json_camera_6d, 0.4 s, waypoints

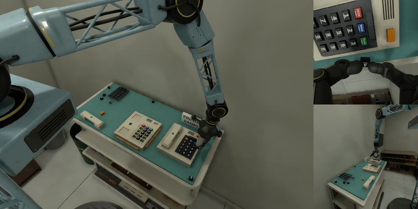R 248 211 1000, -4 74 67, 71 -45 54, 10, tips 0 -19 158, 30 116 164, 0 15 160, -30 116 164. Base. Camera 896, 3 -74 -68
{"arm": {"position": [0.248, 0.211, 1.000], "rotation": [-0.700, -0.500, 0.510, 0.713, -0.448, 0.539], "gripper": 0.010, "thumb": [0.000, -0.019, 0.158], "index": [0.030, 0.116, 0.164], "middle": [0.000, 0.015, 0.160], "ring": [-0.030, 0.116, 0.164]}, "base": [0.000, 0.000, 0.000]}

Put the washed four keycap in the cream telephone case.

{"arm": {"position": [0.153, 0.162, 0.996], "rotation": [-0.834, -0.394, 0.386, 0.549, -0.535, 0.642], "gripper": 0.008, "thumb": [0.000, -0.018, 0.157], "index": [0.030, 0.116, 0.164], "middle": [0.000, 0.013, 0.159], "ring": [-0.030, 0.116, 0.164]}, "base": [0.000, 0.000, 0.000]}
